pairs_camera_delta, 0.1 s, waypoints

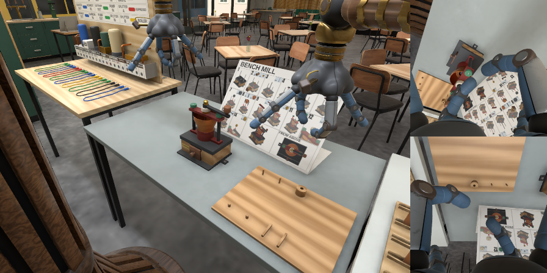R 271 -20 600, 0 85 52, -5 -52 85, 45, tips 0 -32 163, 146 0 158, 0 32 163, -143 0 160. L -139 -270 878, 1 85 52, -59 -42 69, 20, tips 0 20 163, 146 0 157, 0 -20 163, -146 0 157. Base. Camera 1343, 0 -85 -52

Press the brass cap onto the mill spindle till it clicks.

R: position x=+1 y=+0 z=+0 rotation rx=-0.1 ry=+0.1 rz=-0.1 grip=+1 thumb thumb_x=+0 thumb_y=+0 thumb_z=+0 index index_x=+1 index_y=+0 index_z=-1 middle middle_x=+0 middle_y=+0 middle_z=-1 ring ring_x=-3 ring_y=+0 ring_z=-3 | L: position x=-39 y=-30 z=+14 rotation rx=+0.3 ry=+18.2 rz=+11.5 grip=-1 thumb thumb_x=+0 thumb_y=+0 thumb_z=+0 index index_x=+0 index_y=+0 index_z=+0 middle middle_x=+0 middle_y=+0 middle_z=+0 ring ring_x=+1 ring_y=+0 ring_z=+1 | base forward=+0 left=+0 turn_left=+0.0
